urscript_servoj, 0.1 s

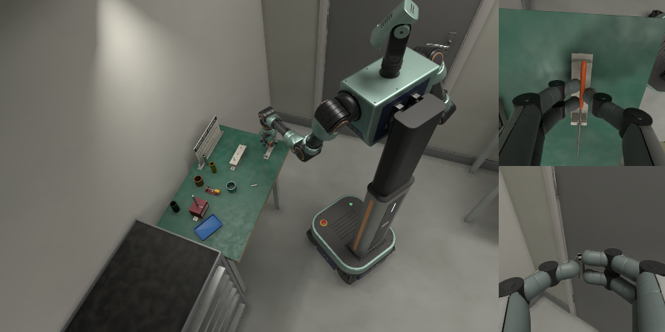R joints -24 20 91 77 28 40, 471 -449 156, 92 -39 -11, -39 -92 -1, 2, tips 0 -11 130, 12 8 131, -12 8 131. L joints 16 2 73 0 -90 33, 498 258 47, -2 3 -100, -84 -55 0, 0, tips 0 9 145, 12 -8 146, -12 -8 146. Torso joints 868. Base. Camera -529 857 1533, 53 -23 -81, -54 -83 -12
servoj([-0.4172, 0.3560, 1.5874, 1.3409, 0.4924, 0.6968]) # right
rq_move(251) # right
set_thumb([0.000, -0.011, 0.130]) # right
set_index([0.012, 0.008, 0.131]) # right
set_middle([-0.012, 0.008, 0.131]) # right
servoj([0.2751, 0.0321, 1.2783, 0.0015, -1.5696, 0.5726]) # left
rq_move(255) # left
set_thumb([0.000, 0.009, 0.145]) # left
set_index([0.012, -0.008, 0.146]) # left
set_middle([-0.012, -0.008, 0.146]) # left
set_torso([0.868])
set_base([0.000, 0.000, 0.0000])

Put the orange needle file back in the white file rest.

servoj([-0.4174, 0.3560, 1.5880, 1.3422, 0.4921, 0.6954]) # right
rq_move(254) # right
set_thumb([0.000, -0.004, 0.126]) # right
set_index([0.012, 0.001, 0.126]) # right
set_middle([-0.012, 0.004, 0.129]) # right
servoj([0.2765, 0.0351, 1.2669, 0.0042, -1.5595, 0.5717]) # left
set_thumb([0.000, -0.006, 0.138]) # left
set_index([0.012, 0.003, 0.141]) # left
set_middle([-0.012, 0.003, 0.141]) # left
set_base([0.000, 0.000, -0.0001])
